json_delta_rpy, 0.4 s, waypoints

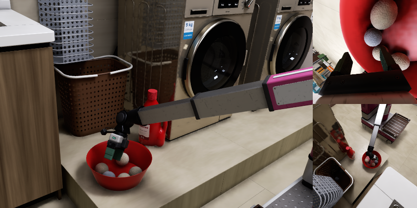R 398 -829 139, 51 22 -83, -76 -33 -55, 72. Camera 1031 157 965, -60 -68 -42, -77 64 7

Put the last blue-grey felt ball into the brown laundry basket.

{"arm": {"position": {"x": 14.2, "y": 11.2, "z": -78.6}, "rotation": {"roll": 0.0, "pitch": 0.0, "yaw": -0.4}}}
